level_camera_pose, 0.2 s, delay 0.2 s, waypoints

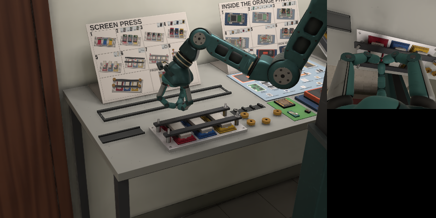R 49 653 1252, 1 100 0, 99 -1 14, 9, tips 0 -13 136, 11 6 136, -11 6 136. Base. Camera 1596, 0 46 89, 100 -1 0
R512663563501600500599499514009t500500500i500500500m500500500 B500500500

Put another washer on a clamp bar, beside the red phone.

R498667556500600500599500511000t500503498i497499499m503498498
